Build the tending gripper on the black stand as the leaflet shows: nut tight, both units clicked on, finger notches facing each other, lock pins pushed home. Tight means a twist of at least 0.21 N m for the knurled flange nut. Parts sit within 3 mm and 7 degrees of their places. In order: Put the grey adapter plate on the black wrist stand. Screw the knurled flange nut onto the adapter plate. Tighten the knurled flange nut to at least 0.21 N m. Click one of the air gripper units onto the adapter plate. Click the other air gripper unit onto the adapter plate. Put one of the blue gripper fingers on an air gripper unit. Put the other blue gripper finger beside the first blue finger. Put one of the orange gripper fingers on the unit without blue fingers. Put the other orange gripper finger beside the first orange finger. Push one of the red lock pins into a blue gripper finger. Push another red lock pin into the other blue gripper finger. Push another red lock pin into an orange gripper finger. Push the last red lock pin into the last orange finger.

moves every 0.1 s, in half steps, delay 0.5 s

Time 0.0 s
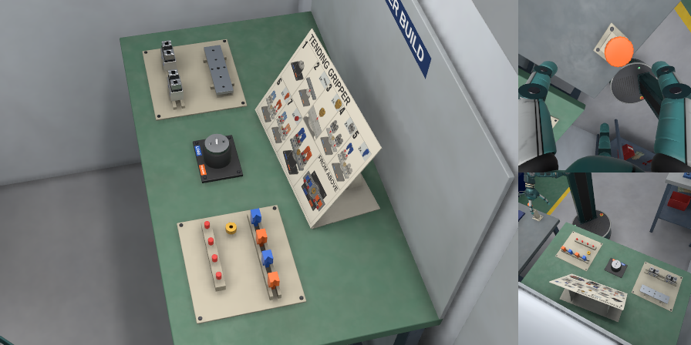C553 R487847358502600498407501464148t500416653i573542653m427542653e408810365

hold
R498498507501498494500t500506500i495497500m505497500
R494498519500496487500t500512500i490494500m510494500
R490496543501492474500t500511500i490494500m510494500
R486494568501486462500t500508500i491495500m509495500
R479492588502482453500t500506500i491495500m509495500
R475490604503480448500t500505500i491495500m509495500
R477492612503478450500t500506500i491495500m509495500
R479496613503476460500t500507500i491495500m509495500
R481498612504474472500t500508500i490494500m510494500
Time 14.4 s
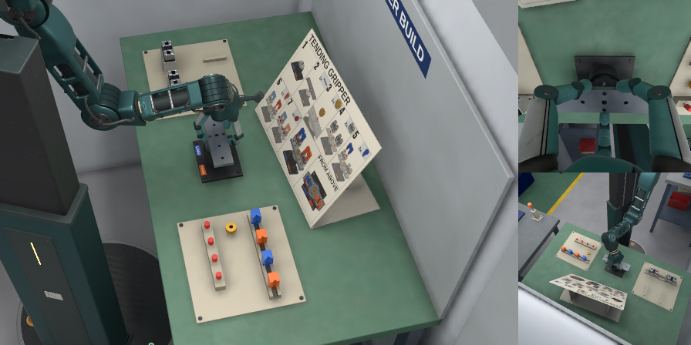C553 R486860552498600500472500404055t500469651i525515650m460523653e417816535

R500508500
R500508500
R498508501
R498504501
R500502500
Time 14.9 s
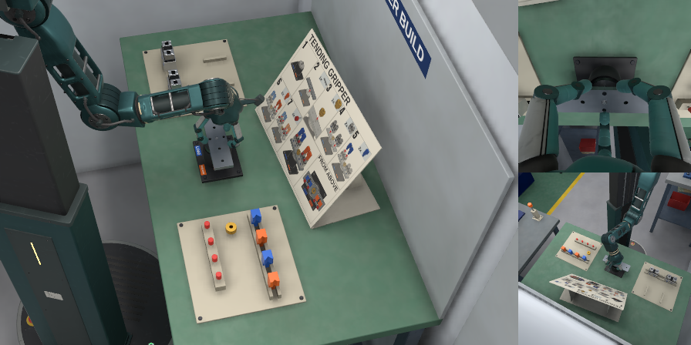C553 R485862552497600501471500404055t500469651i525515650m460523653e417816535

hold
hold
R500498500
hold
hold
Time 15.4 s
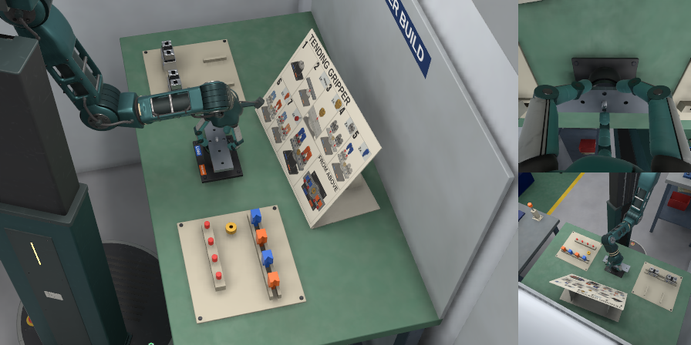C553 R486864552497600501471500404055t500469651i525515650m460523653e417816535

hold
R500500500t500505498i491495497
Rt500499500i498499500m514492497
Rt500492501i507504502m506496499
Rt500489502i511507502m502499500
Rt500489502i512507502m503498500
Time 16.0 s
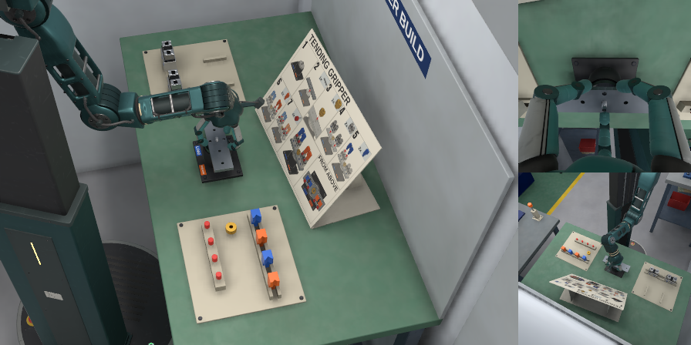C553 R486864552497600501471500404055t500469651i525515650m460523653e417816535

Ri508505501
R501498502t500498500i503502500
R500494500i500500499m505497499
R500486500t500501500i499499500
R500474500t500501500
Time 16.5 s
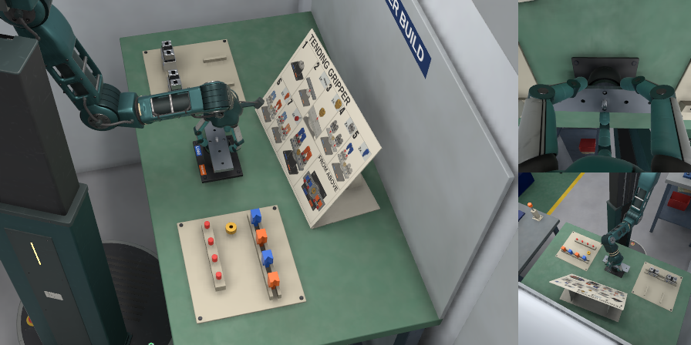C553 R485864552497600501471500404072t500457653i537521653m460523653e417816535

R502470499m504498499
R500476500m500500501
R500484500500500500500m498501501
hold
hold
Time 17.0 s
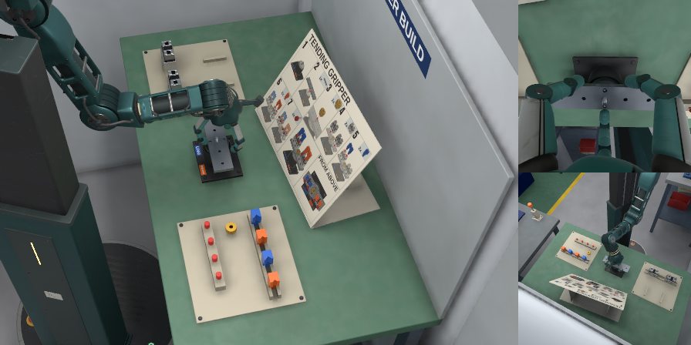C553 R485861552498600501471500404070t500456653i538522653m464521652e417816535

hold
R500498497498494494500t500505500i496498500m505497500
R502494493496486488500t500511500i491495500m509495500
R503492488492474479500t500513500i489494500m511494500
R504490482486462471500t500511500i489494500m510494500
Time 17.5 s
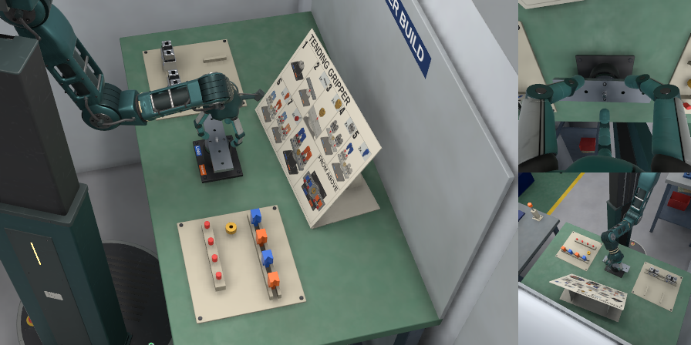C553 R486857552498600501472500404070t500457653i538522653m463521653e418816535

R503488478480452463500t500504498i495497498m506497498
R505484474474446459500t500502500i498499500m502499500
R506486471470442460500t500503499i497498499m503498499
R507488470465442464500t500508498i490494497m510494497
R507488470460444467500t500501500i499500500m501499500
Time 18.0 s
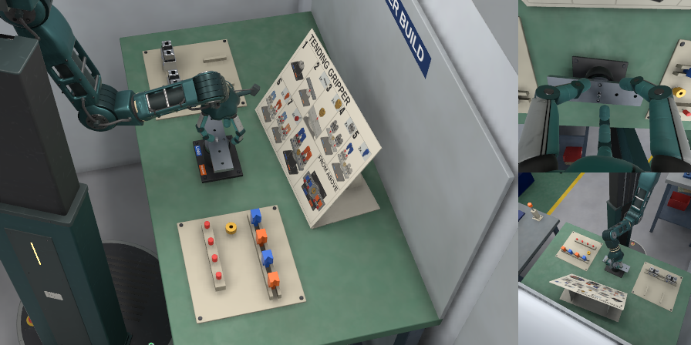C553 R487856549514599495490497401045t500470653i527516653m473515653e414817535

R507488470457446470500t500504499i495497498m505497498
R506490471455446474500t500497502i504502502m495503502
R504492469452446479500
R503494468448446484500
R503496468447446490500
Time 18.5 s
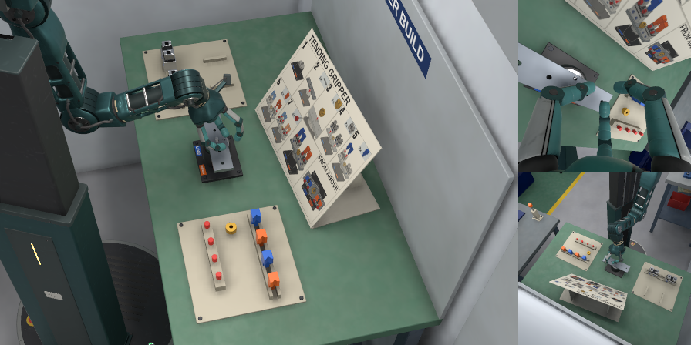C553 R490851540556581485538459417030t500476651i520512651m481511651e403819534

R502498466446446495500
R501500464446448501500
R499504466446446505500
R496506468448446511500
R496508468449446516500
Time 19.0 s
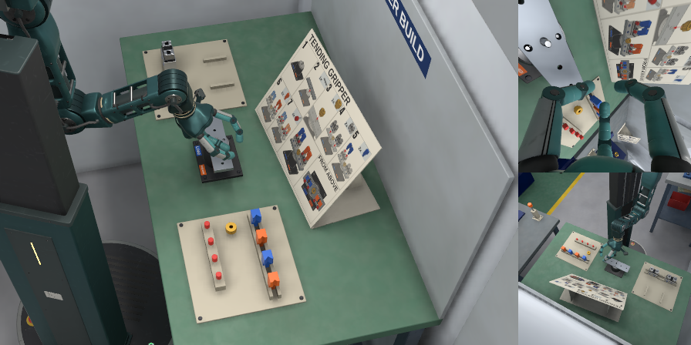C553 R491849532575565486558426466036t500474653i523513652m477513653e396820535

R496510468449446516500
R495512466449444518500
R493512468450444520500
R494514469452444519500
R494516469453444518500
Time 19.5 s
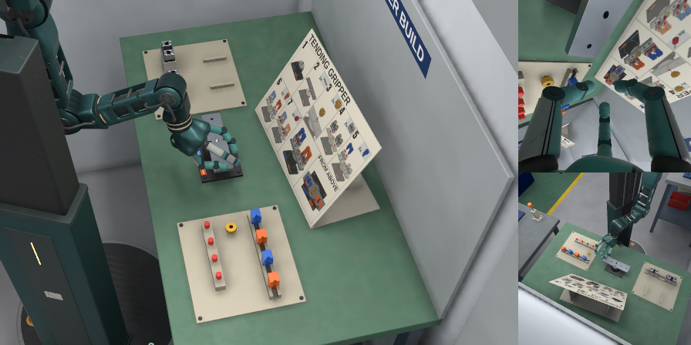C553 R491850523576565494562431536036t500474653i523513652m477513653e395820534

R494516469453444518500
R494516469452444516500
R496516468452444513500
R496516468452444513500
R496516468450444513500
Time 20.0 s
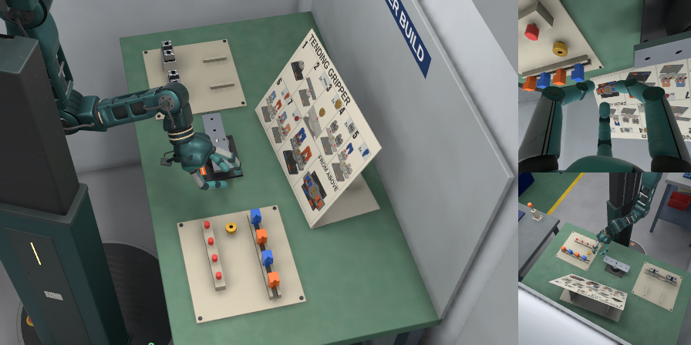C553 R489854514565576500536470588036t500474653i523513652m477513653e394820534

R497516470450444513500
R497516470450444513500
R498516471451444512500
R498514474454450509500
R498510477460458507500
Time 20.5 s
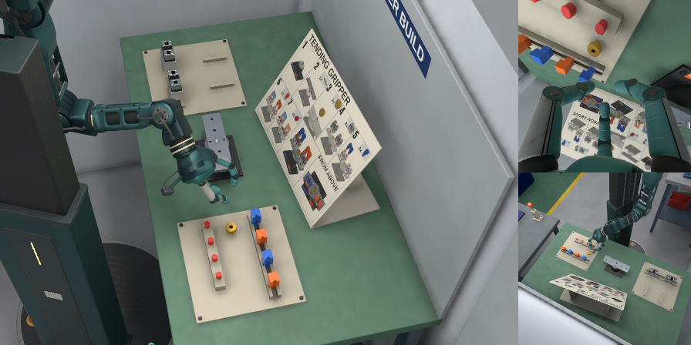C553 R488859504553585494479521596036t500474653i523513652m477513653e389820535

R500508483472472506500
R500506487484482505500
hold
R499500498497498500500
hold
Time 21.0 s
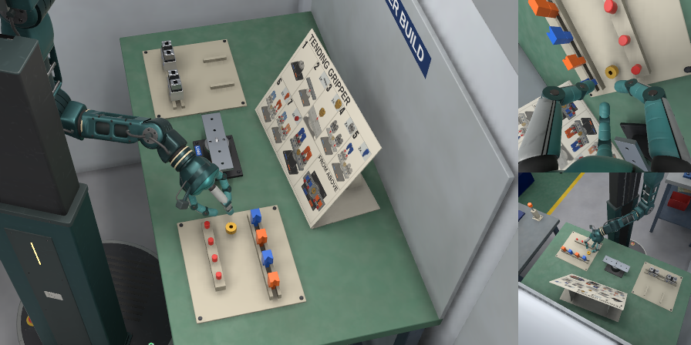C553 R487863497549585483440548564036t500474653i523513652m477513653e384820536

hold
R506504498506500511500
R511510494511500524500
R521520492516500541500
R527528492521500554500
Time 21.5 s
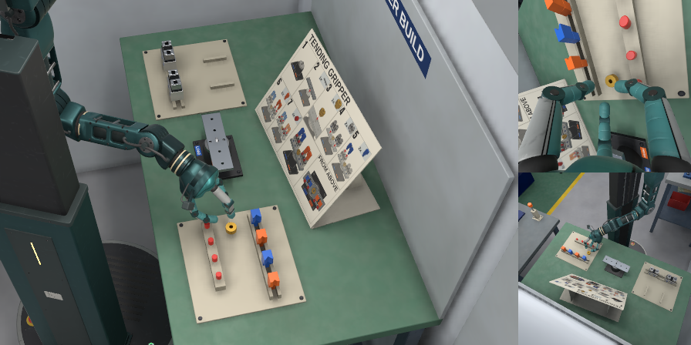C553 R487864495549585480434552554036t500474653i523513652m477513653e384820537

R527530492522500553500
R521534494518500544500
R510534497510500527500
R502532499506500511500
R497526500502500503500
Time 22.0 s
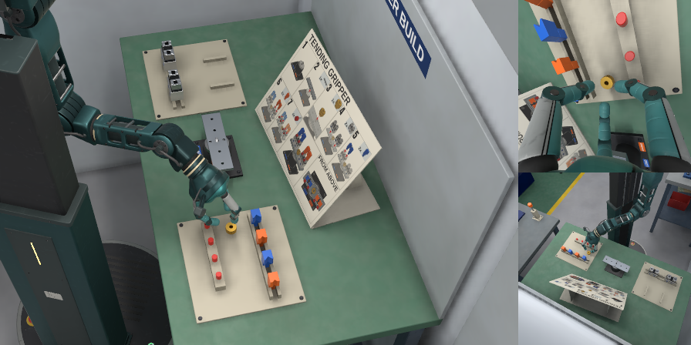C553 R490868494523597490423524559037t500474653i523513652m477513653e401819531

R500516500
R501508502
hold
hold
hold
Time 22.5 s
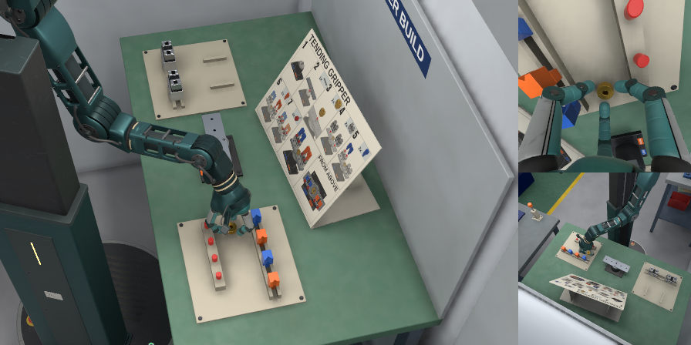C553 R492878494500600501420500560037t500474653i523513652m477513653e416816526

R499500498t500504500i498499500m503498500
Rt500506500i496497500m505497500
Rt500506500
Rt500506500i496497500m505497500
Rt500506500i496497500m505497500
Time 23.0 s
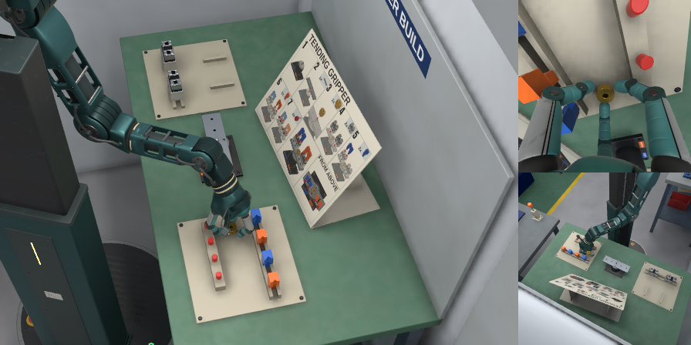C553 R492878494500600500420500560037t500474653i523513652m477513653e416816526

Rt500502499i499500499m501499499
Rt500507496i492495495m509495495
Rt500513493i484491491m516491491
R500498500t500517491i479488488m521488487
R500494500i480489489m520488488
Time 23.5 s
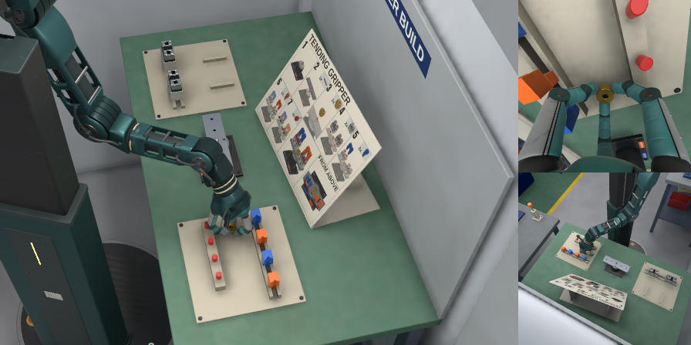C553 R492878493501600500420500560025t500481654i519511653m482511653e416816526

R500490500
R498480501
R499466506499498498500
R496454518497496490500
R491446534494492482500
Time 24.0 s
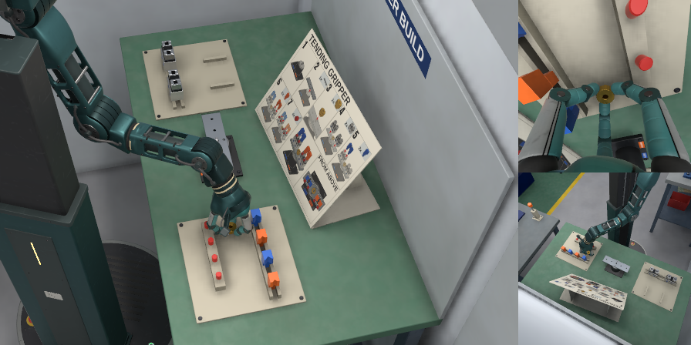C553 R492878493501600500420500560022t500482652i517510652m483510652e416816526

R486446558491486472500
R481448579490480463500
R477452592492478466500
R477456600495476474500
R481462602499476488500
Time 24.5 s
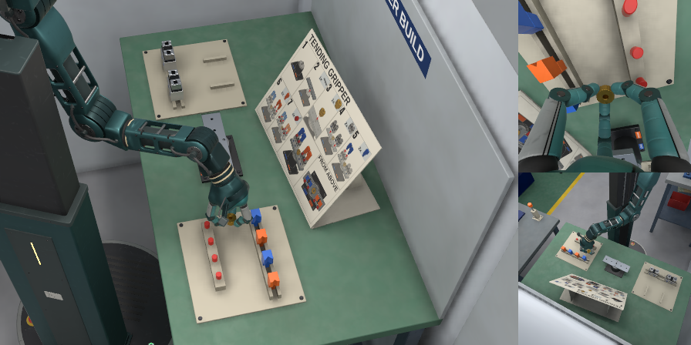C553 R492868497508600498418508557022t500482652i517510652m483510652e410818529

R482468603501478504500
R486476605504478522500
R488482604504480535500
R489492593502482539500
R489504576500486537500
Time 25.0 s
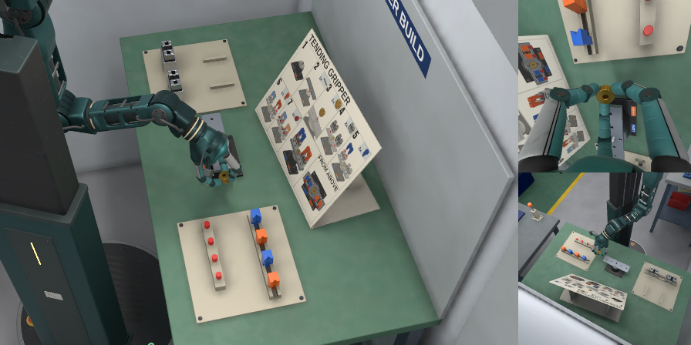C553 R486854525533594496413532536022t500482652i517510652m483510652e388820535

R492514549500492527500
R496518525501496514500
R498516511500498507500
R500510503
R500504500
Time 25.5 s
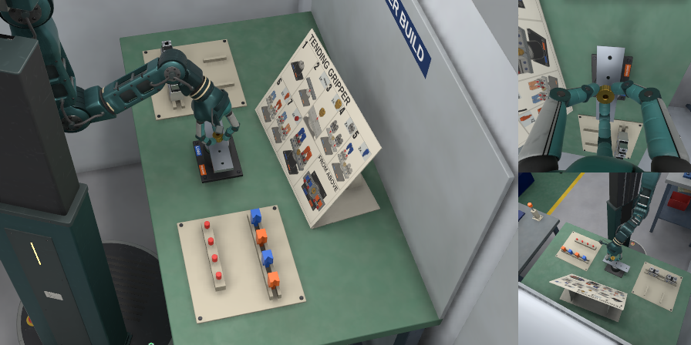C553 R482852548507600500403507523022t500482652i517510652m483510652e401819537

R500502500
hold
hold
hold
hold
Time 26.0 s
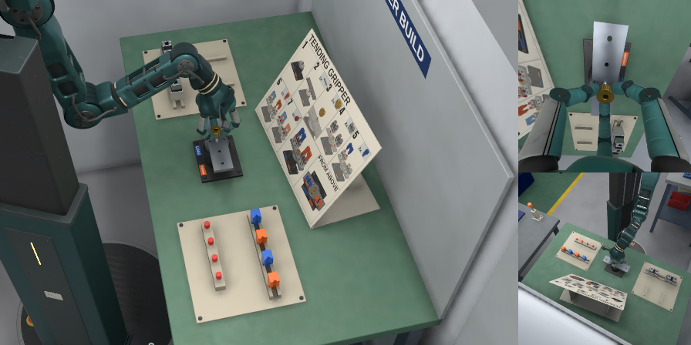C553 R482855552500600500402500521022t500482652i517510652m483510652e404819538

R500502500
R500504500
R502506499498498501500
R502508499
R500508500
R500508500
R500508500
R499508498
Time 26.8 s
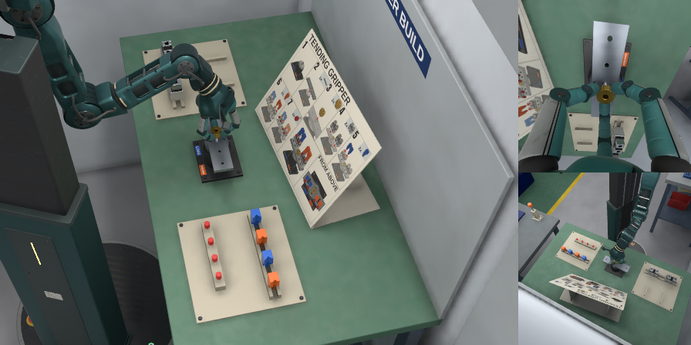C553 R482857552499600500402499520022t500482652i517510652m483510652e404819538

R500508500
R500506500
R498504501
hold
R498504501500500500500
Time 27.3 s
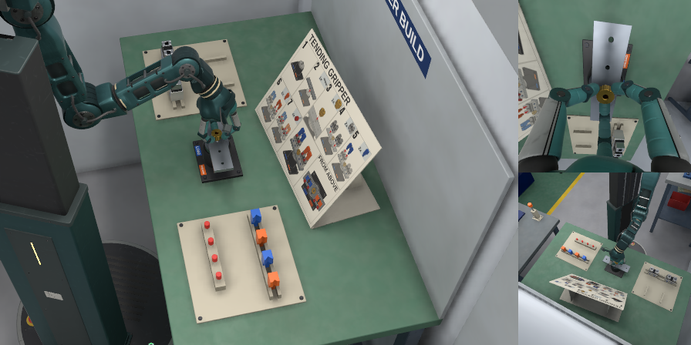C553 R482859551499600500402499520022t500482652i517510652m483510652e404819538

hold
hold
R500500500
hold
hold
hold
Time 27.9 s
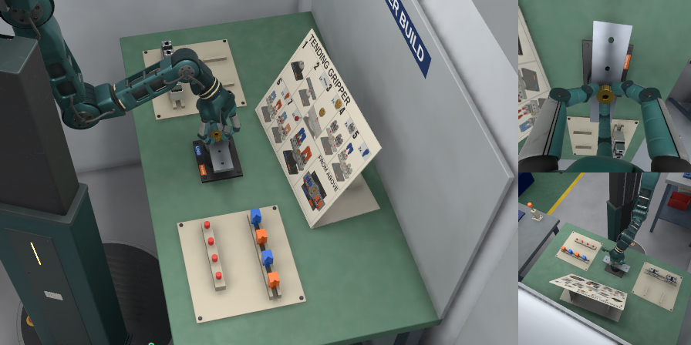C553 R482859551500600500402500520022t500482652i517510652m483510652e403819538

R500500500
hold
Rm520490489
hold
Rt500511495i486492493m514493493
Rt500503498i496498498m504498498
Rt500499500i501500500m499500500
Rt500499500i501501500
Rt500499500i501501500m499501500
Rt500498500i502501500m498501500
Rt500498500
hold
R502500499t500498500
R509500496t500498500
R516500498t500498500m499501500
R515500514
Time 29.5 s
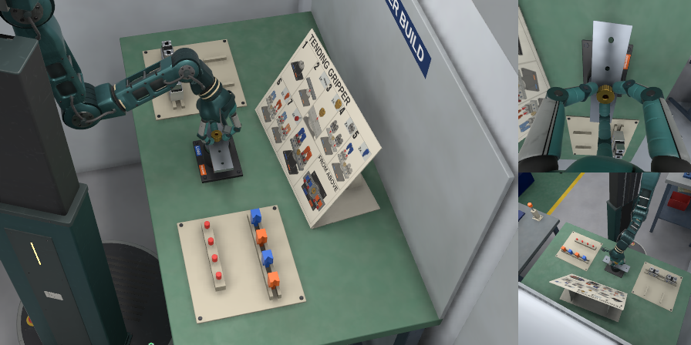C553 R482859551500600500402500520029t500478652i521512652m480512652e404819538

R506500528
R486500531502500499500
R466502525i493496498
R463500500i490494498
R469500476i492496498
R483502458i499499500
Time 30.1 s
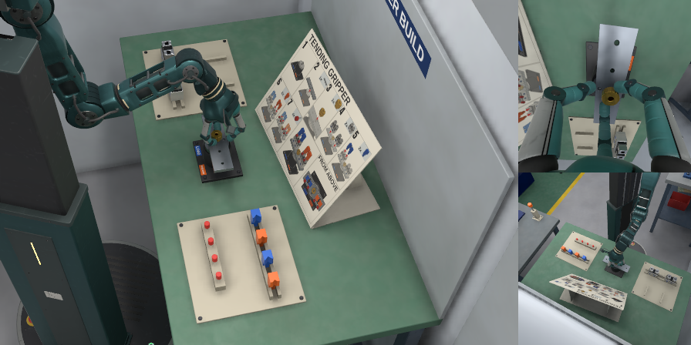C553 R485859552500600499402500520036t500476652i525515653m479512652e406818539

R496504448t500507498
R514504459t500509498i502501501
R535500484t500506498
R544498509t500501500
R545500526t500499500m508495498
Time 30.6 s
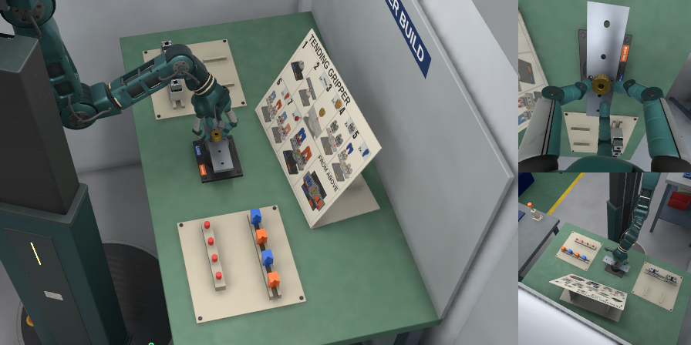C553 R479859554501600501402501520036t500468654i519511652m479512652e399820537

R526502535499502498500m511494498
R498500537
R470498533i498499499m501499500
R450502527i493496497m499501500
R455500506i490494496
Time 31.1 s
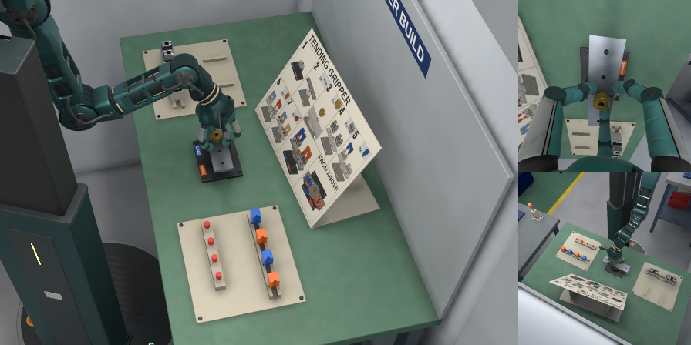C553 R484859549500600501402500520036t500477652i521512653m472516654e406819538

R468502481
R486504458i499499500
R499504446t500507498i501501501
R513502458t500509498
R532498483t500506499
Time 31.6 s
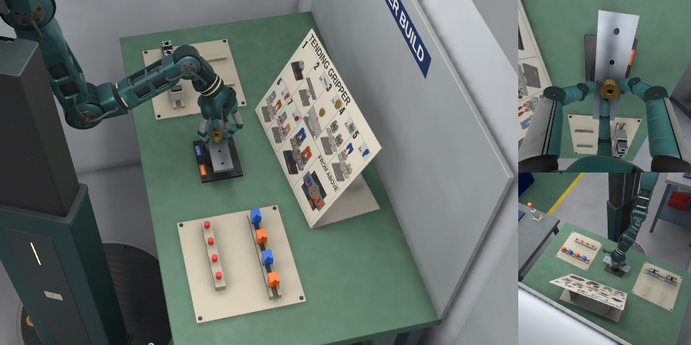C553 R479859555501600500402501520034t500472653i521512652m479512652e401819538

R543498508t500501500
R548500527t500499500m508496498
R528502537t500498500m511494497
R498502537
R468498531m501499500
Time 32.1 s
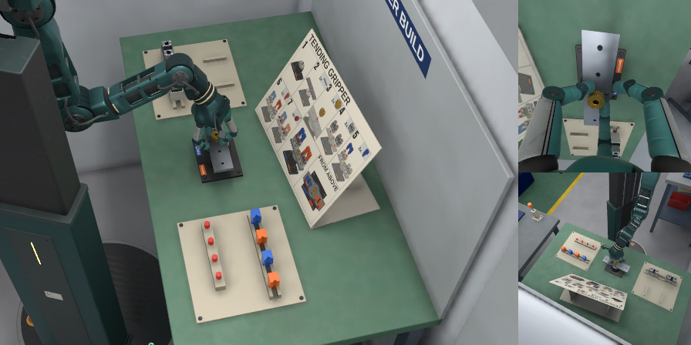C553 R480859547500600501402500520035t500476652i521512652m474515654e402819537

R450500527m499501500
R455500506i490494497
R468502481
R486504458i499499500
R499506446t500508499
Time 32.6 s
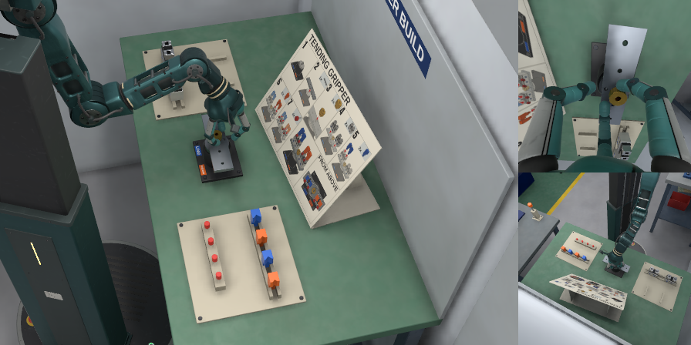C553 R484859554500600500402500520037t500475652i529517654m480511652e405819539

R515504456t500510498i502501501
R531498482
R542498509t500500499
R548500527t500498500m508496498
R529502536m510494498
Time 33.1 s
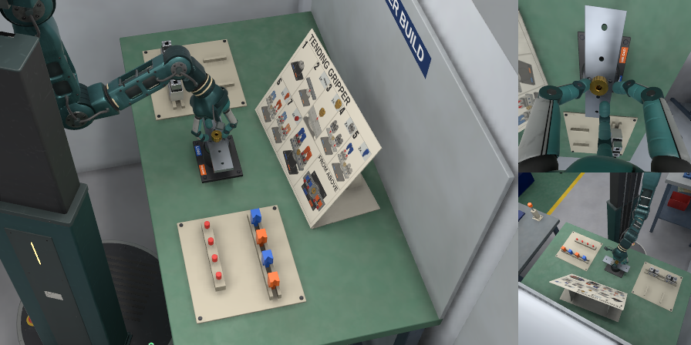C553 R479859551501600500402501520035t500469654i520512652m479512652e399820537

R498500537m507496499
R468498531m501499500
R452500526i493496498m499501500
R455500506i490494497
R468502481
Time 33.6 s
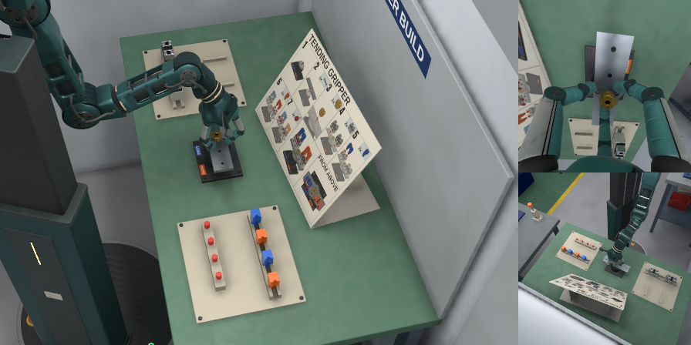C553 R486860551500600500402500520034t500476652i522512653m477513653e407818539

R486504458i499499499
R499506446t500507498i501501500
R513504458t500510498
R531498482
R543498508t500501500
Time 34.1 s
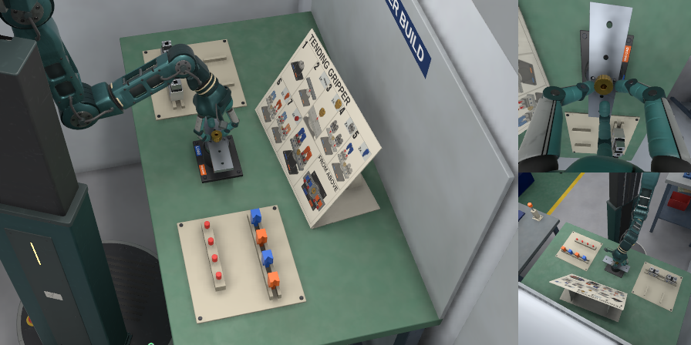C553 R479859555502600501402502520035t500470654i521512652m479512652e400819537

R548498527t500498500m508496498
R529500536m511494497
R498502537
R470500533i498499500m501499500
R450502527i493496499m499501500
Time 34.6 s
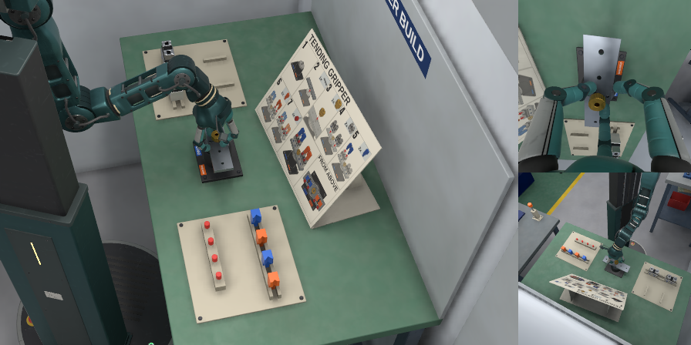C553 R481860547500600501402500520037t500478652i521512652m471517654e404819537

R455500506i490494498
R469502478
R488504457i499499499
R499504446t500508498i501501500
R514502459t500510498
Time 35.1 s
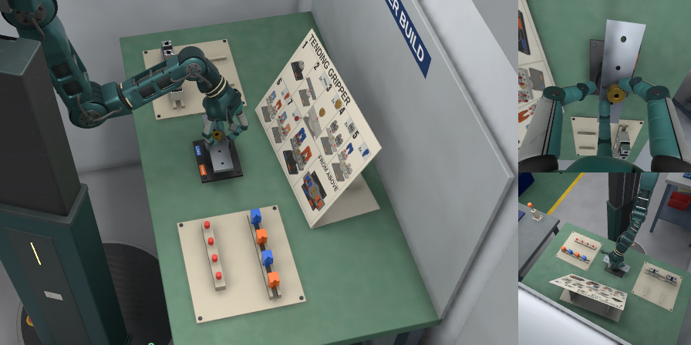C553 R481859555501600500402500520035t500475652i525515654m480512652e403819539

R532498483
R542498509t500501500
R548500527t500498500
R529502536m510494497
R498502537
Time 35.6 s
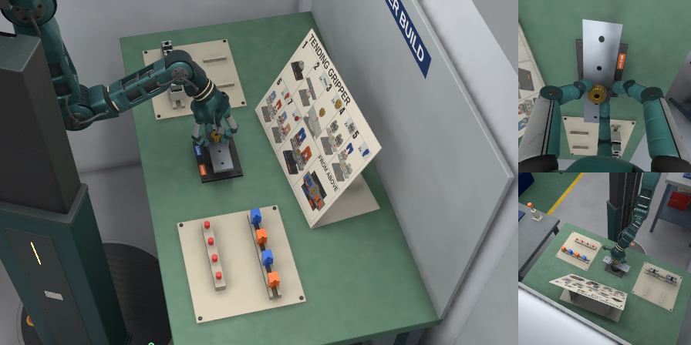C553 R479860548500600501402500520033t500475652i521512652m478513652e400820537

R468498531m501499500
R452500526i493496499
R455500506i490494497m499501501
R468502481
R488504457i499499499
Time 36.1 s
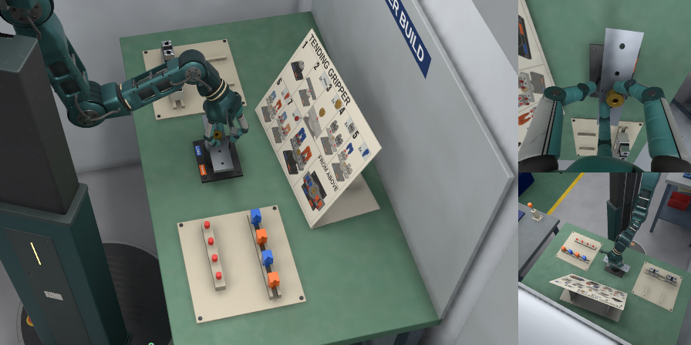C553 R487860552500600499402500520036t500476652i526515653m479512652e407818539

R498506444t500507498
R513504458t500509498i502501501
R532498483t500506499
R544496509t500501500
R546498525t500499501m508496498
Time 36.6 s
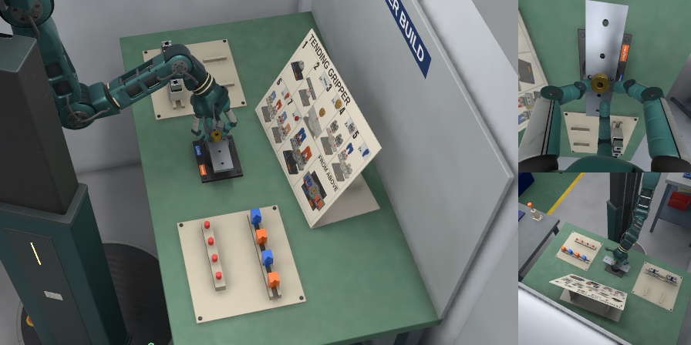C553 R479859552502600500402501520036t500468654i520511652m479512652e399820537

R522502529m511494497
R488502521t500499500m507496497
R472498506m501499500
R473498498i497498499m499501501
R484500499m498501501
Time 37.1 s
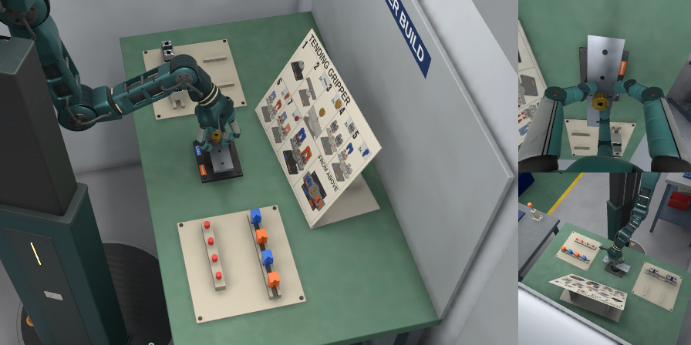C553 R484859549500600501402500520037t500477652i521512653m472516654e406819538

hold
hold
hold
hold
hold
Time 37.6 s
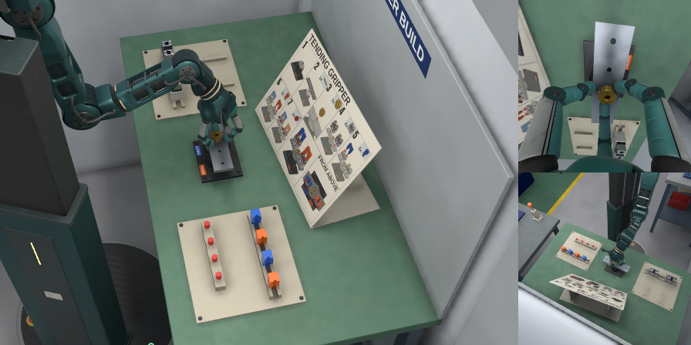C553 R481860551501600500402501520032t500476652i522513653m479512653e403819538

R494498499
R497498500
hold
hold
hold
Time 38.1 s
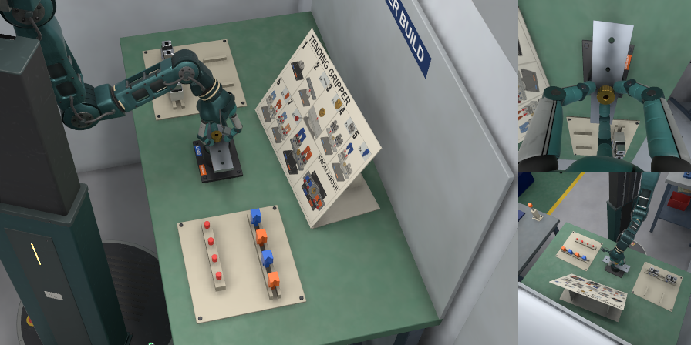C553 R482860551500600500402500520032t500476652i521512652m479512653e403819538

R500500500
R510500497
R520502497498500501500
R520502513
R510500527
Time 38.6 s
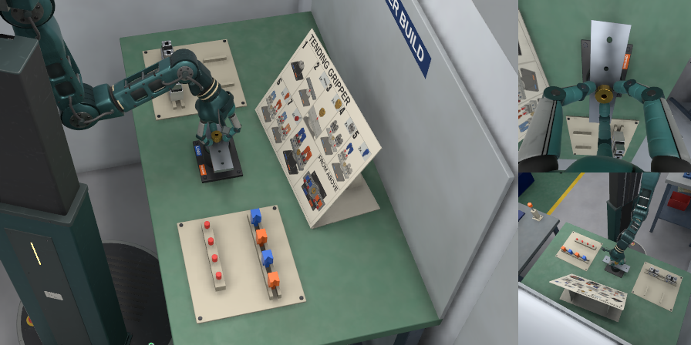C553 R482860551500600500402500520032t500476652i521512652m479512653e402819538

R488498531
R466500525
R461502504i490494497
R466500478i492496498
R482500459i498499500
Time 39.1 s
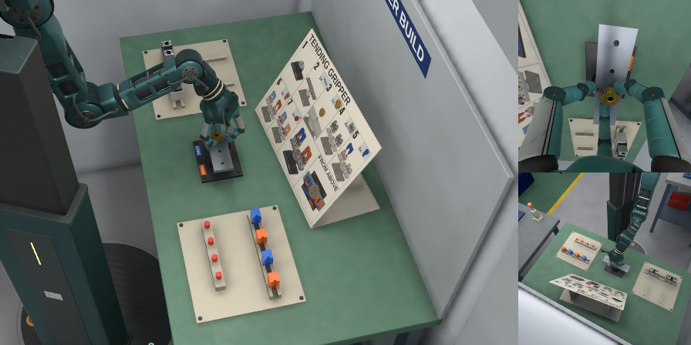C553 R485860552500600499402500521036t500476652i525515653m479512653e406818539

R495504446i501501500
R513504458t500510498
R531500482t500507498i502501500
R543498508t500501499
R546500525t500498500m507496498
